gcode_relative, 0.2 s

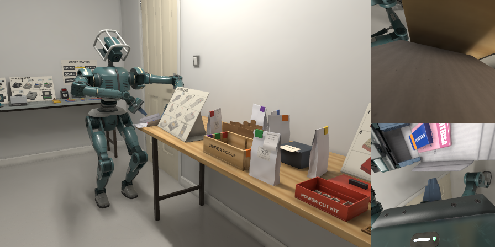R 366 99 60, 5 71 -70, -5 -70 -71, 0. L 467 200 16, -4 -58 -81, 100 -7 0, 83. Base. Camera 2108 -826 435, -78 58 -22, 60 80 0

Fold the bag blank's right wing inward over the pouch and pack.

T1 G91 G1 X3.9 Y-0.1 Z-1.8
